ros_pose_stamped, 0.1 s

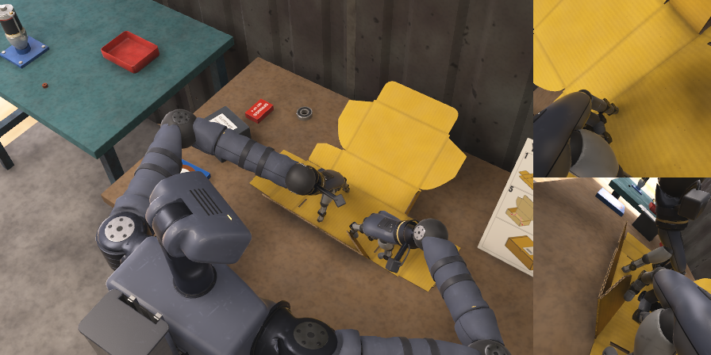R 469 -125 34, 3 24 -97, 11 96 24, 42, tips 15 8 117, 15 85 118, 7 44 74, -10 40 66, -21 39 59. L 548 22 13, 0 -1 -100, -100 9 0, 70, tips 15 11 123, 15 -106 124, 7 -43 74, -9 -40 66, -21 -39 59. Base. Camera -309 -531 1370, 47 43 -77, 58 -81 -9
right_pose: {position: {x: 0.4694, y: -0.1251, z: 0.0336}, orientation: {x: 0.057, y: 0.991, z: 0.122, w: 0.006}}
right_gripper: {position: 0.0419}
right_thumb: {thumb_x: 0.0150, thumb_y: 0.0078, thumb_z: 0.1168}
right_index: {index_x: 0.0151, index_y: 0.0854, index_z: 0.1183}
right_middle: {middle_x: 0.0067, middle_y: 0.0439, middle_z: 0.0740}
right_ring: {ring_x: -0.0103, ring_y: 0.0401, ring_z: 0.0662}
right_little: {little_x: -0.0211, little_y: 0.0389, little_z: 0.0594}
left_pose: {position: {x: 0.5484, y: 0.0223, z: 0.0128}, orientation: {x: 0.676, y: -0.737, z: 0.004, w: 0.002}}
left_gripper: {position: 0.0702}
left_thumb: {thumb_x: 0.0152, thumb_y: 0.0107, thumb_z: 0.1235}
left_index: {index_x: 0.0151, index_y: -0.1056, index_z: 0.1236}
left_middle: {middle_x: 0.0065, middle_y: -0.0433, middle_z: 0.0744}
left_ring: {ring_x: -0.0095, ring_y: -0.0398, ring_z: 0.0660}
left_little: {little_x: -0.0212, little_y: -0.0388, little_z: 0.0595}
base: {forward: 0.0000, left: 0.0000, turn_left: 0.000}

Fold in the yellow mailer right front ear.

right_pose: {position: {x: 0.4991, y: -0.1564, z: 0.0371}, orientation: {x: 0.058, y: 0.991, z: 0.122, w: 0.005}}
right_thumb: {thumb_x: 0.0144, thumb_y: 0.0080, thumb_z: 0.1171}
right_index: {index_x: 0.0152, index_y: 0.0852, index_z: 0.1184}
right_middle: {middle_x: 0.0060, middle_y: 0.0442, middle_z: 0.0747}
right_ring: {ring_x: -0.0104, ring_y: 0.0402, ring_z: 0.0662}
right_little: {little_x: -0.0212, little_y: 0.0388, little_z: 0.0594}
left_pose: {position: {x: 0.5483, y: 0.0231, z: -0.0060}, orientation: {x: 0.680, y: -0.733, z: 0.012, w: -0.011}}
left_gripper: {position: 0.0557}
left_thumb: {thumb_x: 0.0241, thumb_y: -0.0012, thumb_z: 0.1264}
left_index: {index_x: 0.0160, index_y: -0.1104, index_z: 0.1211}
left_middle: {middle_x: 0.0065, middle_y: -0.0433, middle_z: 0.0745}
left_little: {little_x: -0.0210, little_y: -0.0388, little_z: 0.0596}
